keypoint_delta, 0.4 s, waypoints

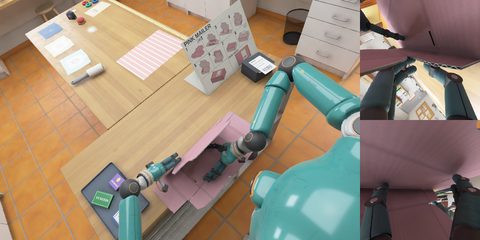R -27 833 334, -72 69 1, -10 -10 -99, 126, tips 0 -75 146, 12 74 146, -12 74 147. L -168 804 344, 55 52 65, -69 73 0, 14, tips 0 16 146, 12 -16 147, -12 -14 146. Base. Camera 1697, -15 82 55, 98 18 0

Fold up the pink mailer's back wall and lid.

R489496502517520480520514500t500512504i500500500m500500500 L478500521528499475512499487t500500499i500502500m500500500 B500500500
